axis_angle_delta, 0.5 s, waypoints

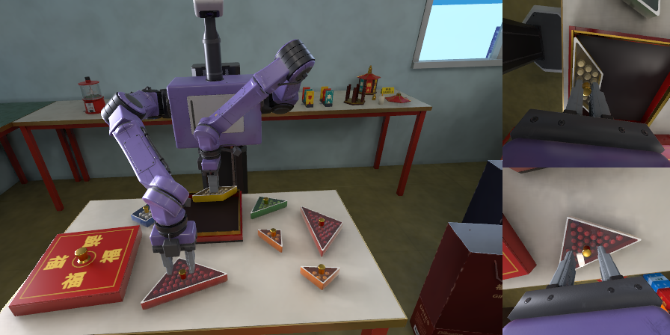R 636 -87 66, 0 0 -100, 0 100 0, 43. L 291 -20 74, 0 0 -100, 99 -10 0, 17. Base. Camera 1137 66 606, -88 5 -48, 7 100 -3

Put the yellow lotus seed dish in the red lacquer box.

right position: 0.0 0.1 -2.1
left position: 0.0 0.0 -2.2; rotation: -0.38 -0.30 0.88 0.1; gripper: 0.1
base: 0.0 0.0 0.0
